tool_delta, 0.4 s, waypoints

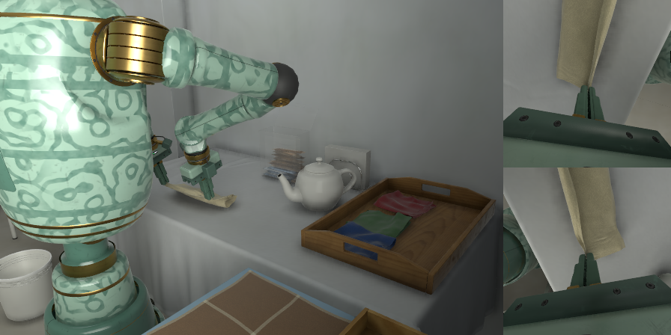R -143 432 1086, 13 96 24, 67 -26 69, 2. L -307 438 1240, 25 96 15, -65 27 -71, 2. Base. Camera 495, -1 31 95, 100 5 0

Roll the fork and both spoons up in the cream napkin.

R499498503499500500501 L500503503501500500501
